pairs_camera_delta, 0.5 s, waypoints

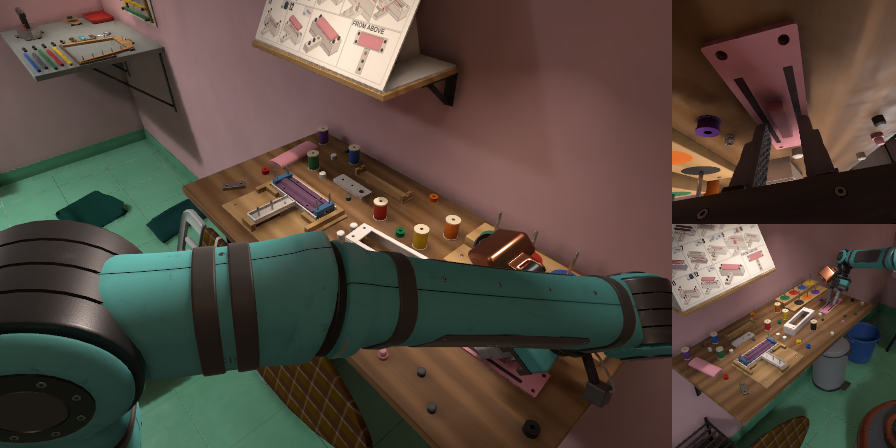R 241 185 660, -39 37 84, -71 46 -53, 28. Camera 588, -3 -78 -63

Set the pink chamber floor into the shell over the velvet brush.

position x=-1 y=+0 z=+1 grip=-20
